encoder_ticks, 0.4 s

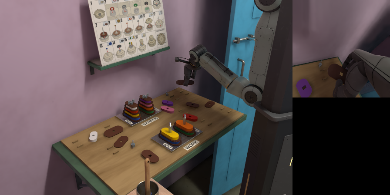R joints -27 -6 121 -23 -85 51, 503 143 123, 7 14 -99, 90 -43 0, 26, tips 22 24 130, 22 86 130, 8 54 76, -13 51 67. Torso joints 778. Base. Camera -804 756 777, 85 -25 -46, -29 -96 -2
1743,1984,3425,1781,1082,2626,26,22,24,130,22,86,130,8,54,76,-13,51,67,778,0,0,2048

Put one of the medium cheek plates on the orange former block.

1778,1911,3549,1986,1109,2316,11,23,39,125,24,75,127,8,54,76,-13,51,67,778,0,0,2048
